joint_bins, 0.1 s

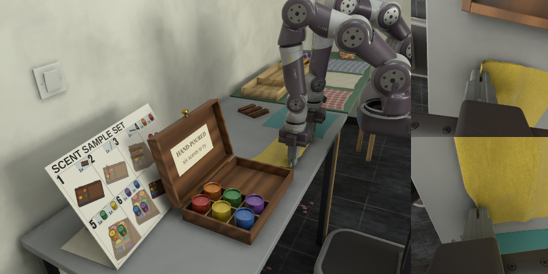R joints -41 42 19 111 -1 8 -49, 315 29 22, 0 0 -100, 100 1 0, 2. L joints 11 45 10 134 3 -9 78, 313 239 23, 0 1 -100, 100 2 0, 2. Torso joints 723. Base. Camera -5 1253 650, 50 -74 -45, -85 -53 -6

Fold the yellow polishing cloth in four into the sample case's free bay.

128 128 128 128 128 128 128 6 128 128 129 129 127 126 129 7 128 128 128 128
